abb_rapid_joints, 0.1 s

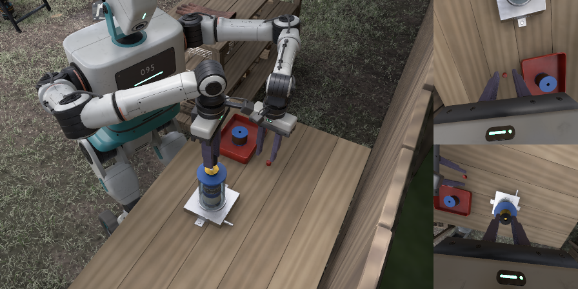R joints 116 11 -90 69 -68 103 -146, 486 -37 1017, 0 0 -100, 45 -89 1, 32. L joints 98 43 -91 97 98 -89 -18, 483 184 864, 2 -8 -100, -95 -30 0, 38. Torso joints 242. Base. Camera 1009 -464 1819, -51 43 -74, 65 76 0
T_ROB_R: MoveAbsJ [115.8,11.1,-90.1,69.5,-67.9,103.2,-146.2], vmax, fine, tool0;
T_ROB_R: g_MoveTo 32.0;
T_ROB_L: MoveAbsJ [98.3,42.9,-91.2,97.5,98.2,-89.1,-17.7], vmax, fine, tool0;
T_ROB_L: g_MoveTo 37.7;
Set_torso [241.5];
Set_base [0.0,0.0,0.0];

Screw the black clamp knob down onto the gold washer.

T_ROB_R: MoveAbsJ [115.8,11.1,-90.1,69.5,-67.9,103.1,-146.2], vmax, fine, tool0;
T_ROB_R: g_MoveTo 0.0;
T_ROB_L: MoveAbsJ [97.7,41.6,-93.0,96.0,96.2,-91.0,-18.1], vmax, fine, tool0;
Set_base [-0.2,0.0,0.0];
